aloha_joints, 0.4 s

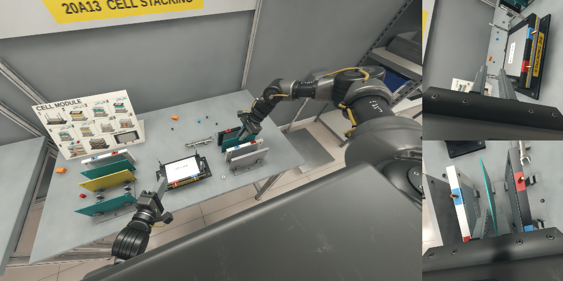R joints 78 52 -108 85 -48 16 36, 517 -341 964, 0 42 -91, 100 -2 -1, 15. L joints 14 35 -91 129 57 -29 -78, 383 71 1028, 82 -51 -26, -28 4 -96, 23. Torso joints 915. Base. Camera 118 -26 1601, 55 -21 -81, -35 -94 0
[0.246, 0.614, -1.585, 2.243, 1.002, -0.497, -1.368, 0.21, 1.364, 0.902, -1.881, 1.483, -0.844, 0.271, 0.627, 0.14, 0.915, 0.000, 0.000, 0.000]

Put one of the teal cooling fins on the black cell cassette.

[0.698, 0.886, -1.688, 2.384, 0.487, -0.842, -0.624, 0.21, 1.360, 0.898, -1.883, 1.474, -0.841, 0.273, 0.623, 0.00, 0.915, 0.000, 0.000, 0.000]
